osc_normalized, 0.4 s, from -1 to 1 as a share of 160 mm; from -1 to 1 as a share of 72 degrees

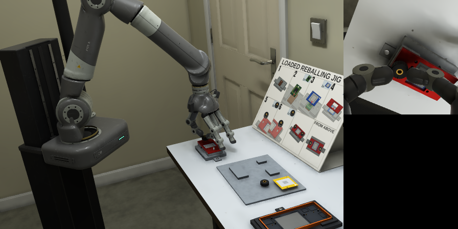R 439 243 48, 0 0 -100, 96 -27 0, 17, tips 0 -22 158, 30 103 172, 0 18 160, -30 103 172. Base. Camera 1037 -916 644, -50 79 -35, 86 49 -13

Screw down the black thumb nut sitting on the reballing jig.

[-0.007, -0.007, -0.001, 0.001, 0.001, -0.623, 0.97, 0.000, 0.000, 0.000, 0.000, 0.000, 0.000, 0.000, 0.000, 0.000, 0.000, 0.000, 0.000, 0.000, 0.000, 0.000]
